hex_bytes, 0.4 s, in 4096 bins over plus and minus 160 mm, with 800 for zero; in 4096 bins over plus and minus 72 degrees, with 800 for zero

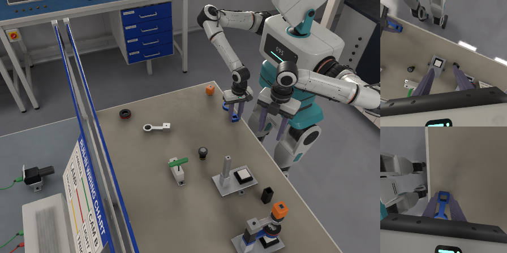R 229 1099 1099, 1 100 0, -96 1 -26, 33. L 297 845 773, 0 100 0, 80 0 -60, 60. Base. Camera 1135, 1 73 69, 100 -1 0

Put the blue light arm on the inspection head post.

741AC958B7FB801B28FFF80080080080080080087A800800800
